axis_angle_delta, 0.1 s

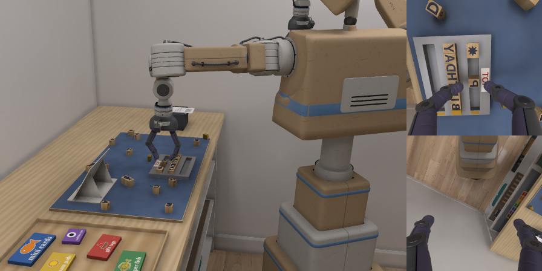R 347 -12 351, 0 0 -100, 0 100 0, 126, tips 0 -74 146, 0 74 147. L 186 549 56, -1 1 -100, 42 91 1, 33, tips 0 24 146, 0 -25 146. Base. Camera -1132 835 629, 89 -29 -35, -30 -95 2

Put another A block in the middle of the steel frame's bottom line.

right position: 0.0 0.0 0.0; rotation: 0.72 -0.69 -0.04 0.1
left position: -0.6 0.6 1.3; rotation: -0.01 0.01 1.00 6.0; gripper: 3.1; thumb: 0.0 0.0 0.0; index: 0.0 0.2 0.0
base: 0.0 0.0 0.0
